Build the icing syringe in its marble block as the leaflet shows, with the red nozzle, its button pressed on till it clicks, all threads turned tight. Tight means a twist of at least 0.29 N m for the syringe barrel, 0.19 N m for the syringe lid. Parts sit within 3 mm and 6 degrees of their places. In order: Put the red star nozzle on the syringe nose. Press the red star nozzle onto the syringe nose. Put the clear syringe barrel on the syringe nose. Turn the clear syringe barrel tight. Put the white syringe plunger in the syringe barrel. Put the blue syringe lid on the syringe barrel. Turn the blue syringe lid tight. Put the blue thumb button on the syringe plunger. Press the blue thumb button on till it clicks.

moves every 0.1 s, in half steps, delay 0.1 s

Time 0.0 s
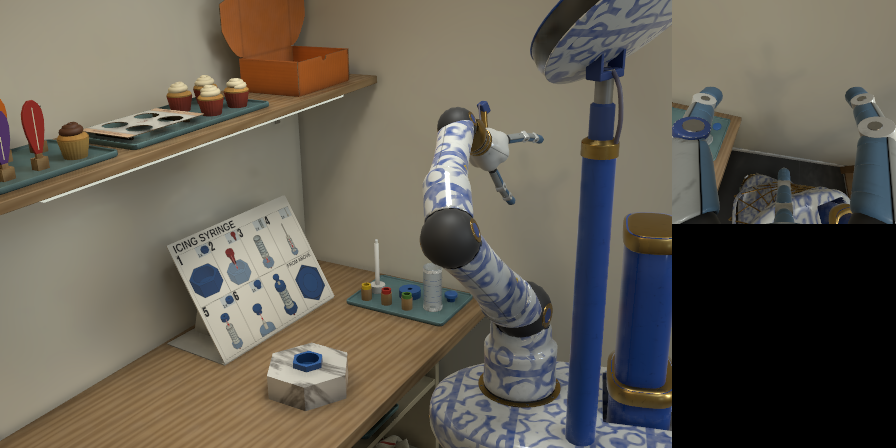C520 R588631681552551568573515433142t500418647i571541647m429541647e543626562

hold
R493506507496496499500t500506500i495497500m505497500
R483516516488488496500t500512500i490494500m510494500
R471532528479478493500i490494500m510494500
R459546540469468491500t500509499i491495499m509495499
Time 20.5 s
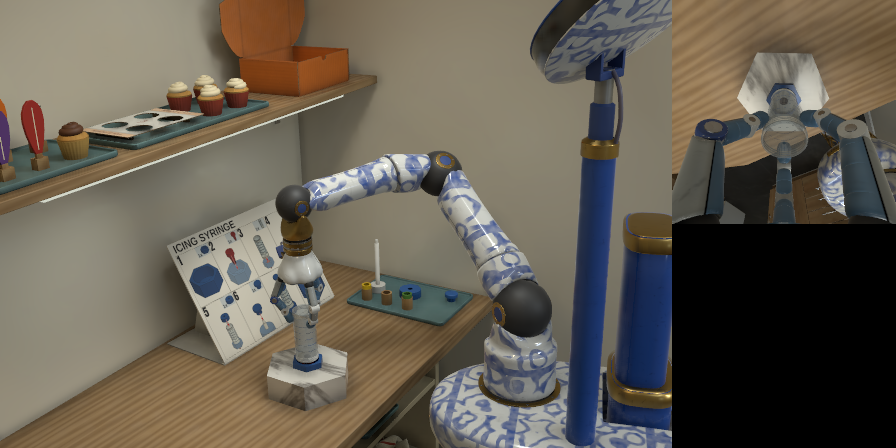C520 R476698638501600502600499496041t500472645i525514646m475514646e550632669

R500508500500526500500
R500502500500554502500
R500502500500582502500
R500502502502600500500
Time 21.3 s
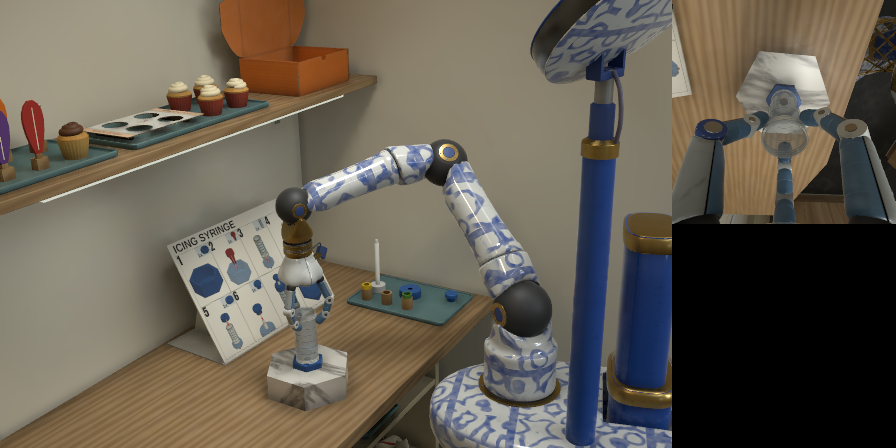C520 R476699639501600500534500406041t500472645i526514646m476515646e552622659

R500502500500610500500e503474468
R500502500502610500500
R500502500502608500500
R500502498500608502500e503478466
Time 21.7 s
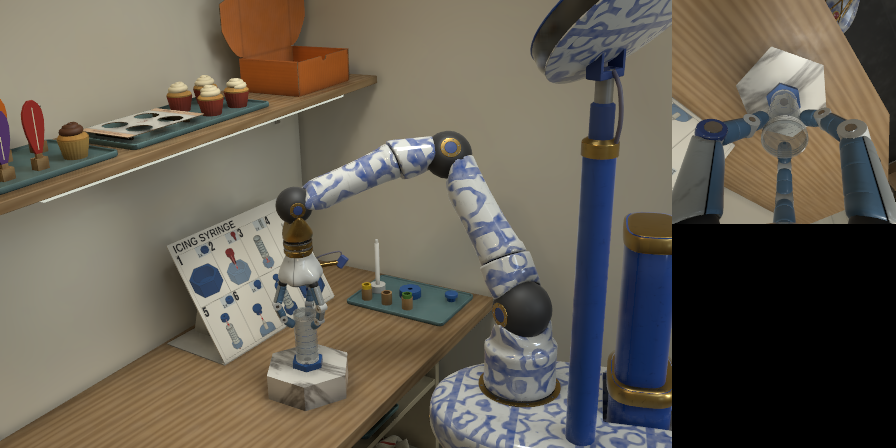C520 R476699639501600499455500411041t500472645i526514646m476515646e553616651

R502502498500610502500
R502502500500612500500
R500502498502610500500
R500502498502610500500e501486470
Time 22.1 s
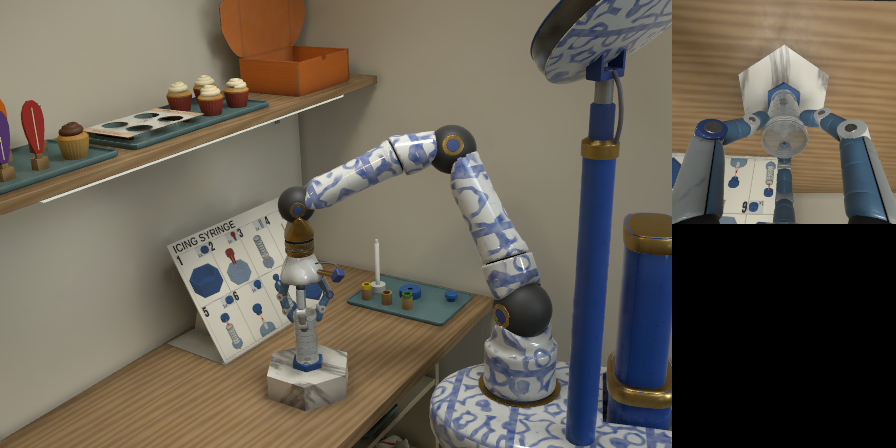C520 R476699639500600499404500473041t500472645i525514646m476515646e554611643

R500502498500610502500i469486483m528484484
R500502500500610502500
R500500498500608500500
R498500498500608500500
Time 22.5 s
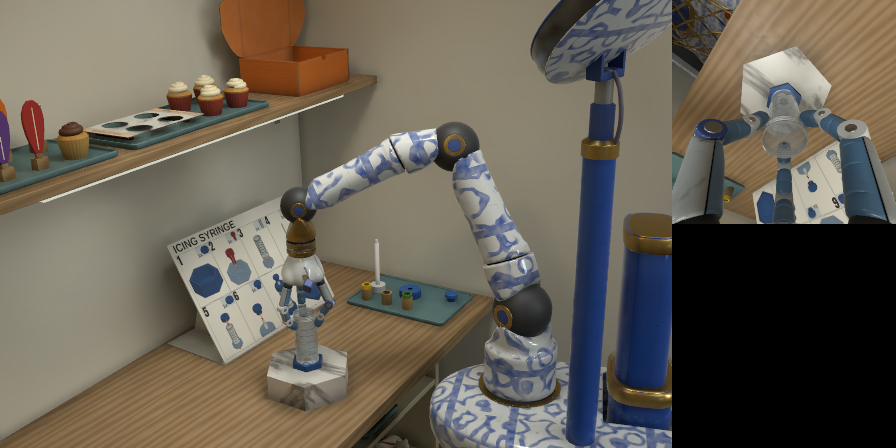C520 R476699638499600499414500552041t500472645i525515646m475514646e554609637

R498500500502608500500
R500500498502610500500
R500500498500610502500e499494484
R500500500500608502500
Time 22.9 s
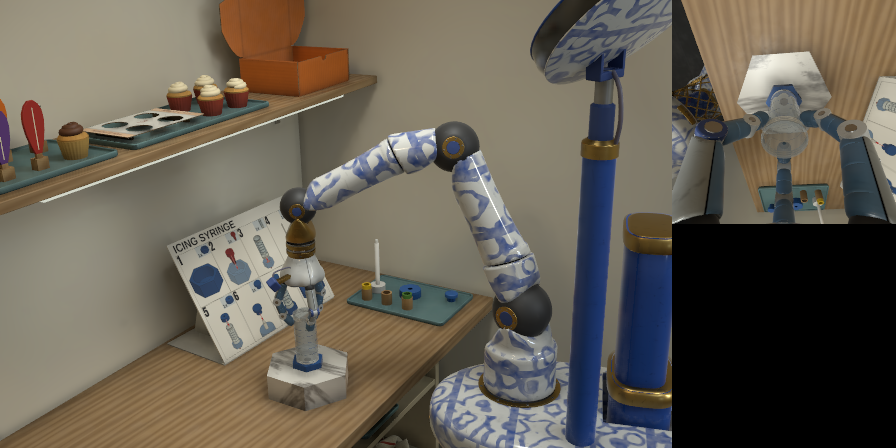C520 R476699638498600500480499598041t500472645i525515646m475514646e553607632

R500500500500608500500
R498500500502606500500
R498500500502592500500
R500500500500572500500
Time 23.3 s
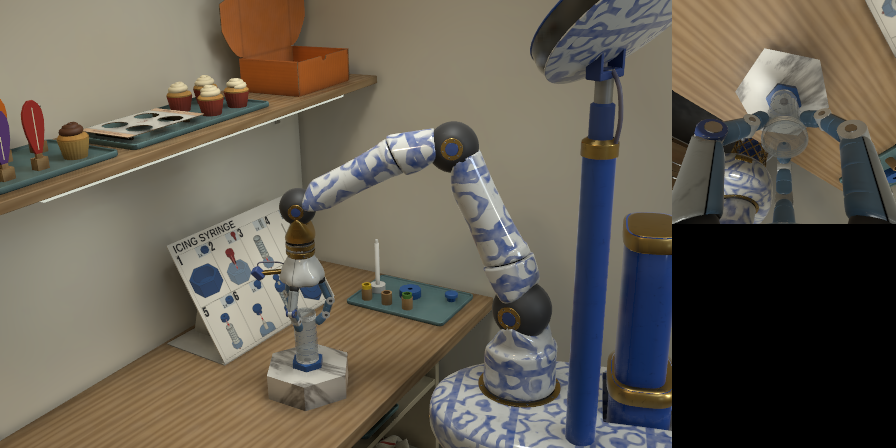C520 R476699638499600502553499585041t500472645i525515646m475514646e552607628

R500500500500538502500
R500500500500512502500
R500500500500502500500
hold
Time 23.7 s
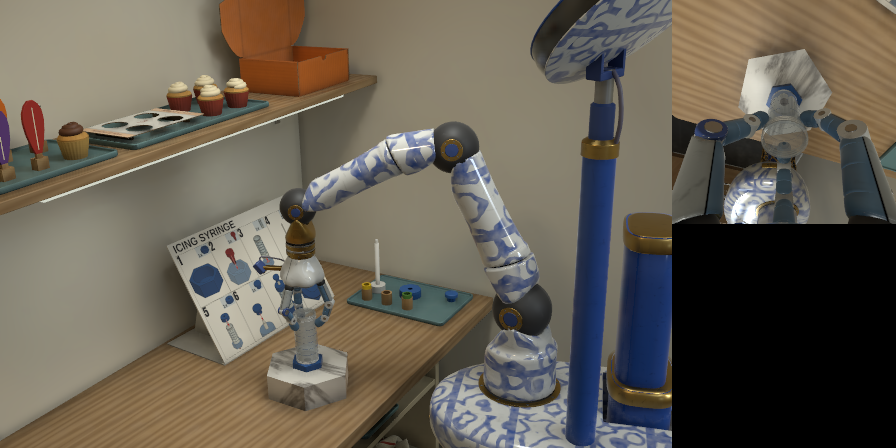C520 R476699638499600501567500574041t500472645i525515646m475514646e552607627

Rt500516494i476488488m522488489
Rt500505498i491496497m508496497
Rt500499500i501500500m500500501
R500500500500498500500t500499500i501501500m499500500
Rt500498500i501501500m499501500
R500500500500494500500t500498500i501501500m499501500
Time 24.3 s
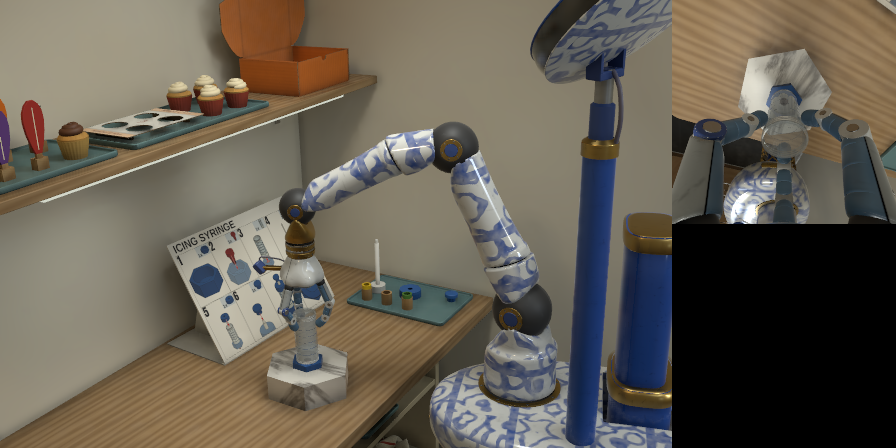C520 R476699638499600502566499575045t500470646i527516646m473516647e552607627

R500500500500488500500t500496500i503501500m498501500
R500500500500466500500t500498500m498501500
R500500500500444498500
R500498500500420498500e501504518
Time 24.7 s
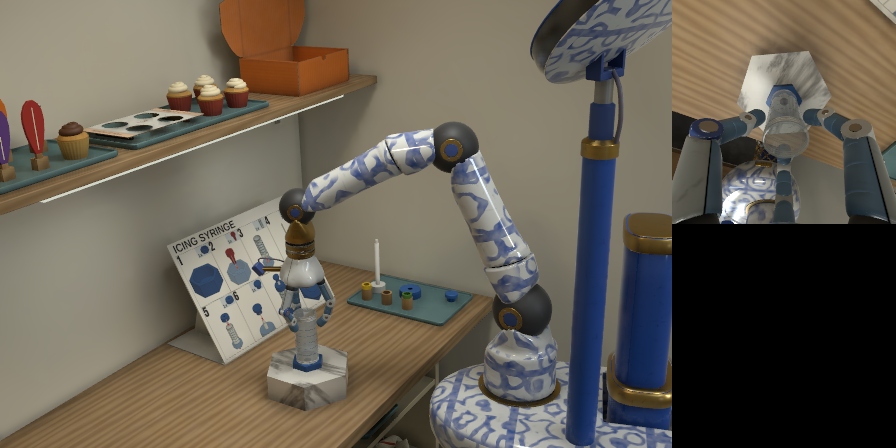C520 R476699638499600502551499586051t500467646i529517647m471517646e552607628

R500498500498400498500t500499500m499501500
R500498502498394498500t500498501m499501500
R500500500498392498500m499501500
R500500500498392498500i501501500m499500500
